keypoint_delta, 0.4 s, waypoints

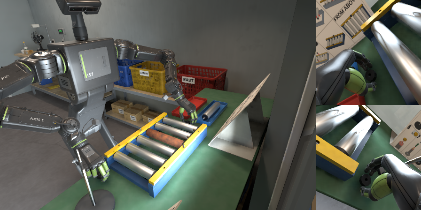R -265 542 531, 0 100 1, 79 0 -61, 38, tips 15 20 124, 24 73 126, 6 73 125, -10 41 61, -22 39 56. L 136 541 896, 1 100 1, -80 0 60, 38, tips 15 -20 124, 24 -72 126, 6 -74 126, -10 -41 61, -22 -40 55. Base. Camera 562, -3 43 90, 100 6 0

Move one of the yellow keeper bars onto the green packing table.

R500450500496500503504500497t500500500i500500500m500500500r500498503l501500502 L500455500490500507510500493t500506500i500493500m500494499r500502503l501501504 B500500500
